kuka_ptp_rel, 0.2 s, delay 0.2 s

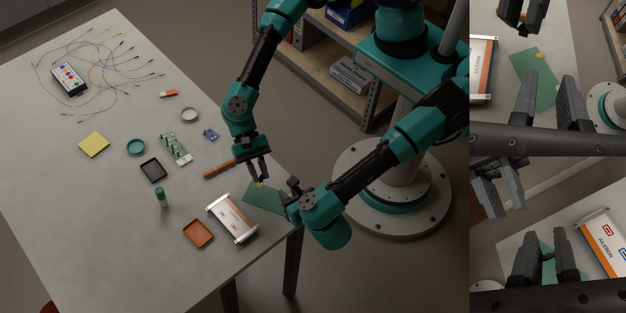R joints -8 60 63 47 45 -94, 796 -2 156, 25 80 -55, 94 -34 -6, 17. L joints -1 66 48 43 80 71, 771 84 140, -15 -88 -46, -99 16 2, 24. Camera 1270 550 1280, -34 -47 -82, -77 64 -5

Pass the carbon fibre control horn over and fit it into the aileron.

R: PTP_REL {A1 -1.40, A2 0.66, A3 0.25, A4 -5.24, A5 -6.63, A6 10.77}
R: GRIP(0.0)
L: PTP_REL {A1 2.32, A2 -2.44, A3 1.50, A4 -0.80, A5 2.10, A6 -0.99}
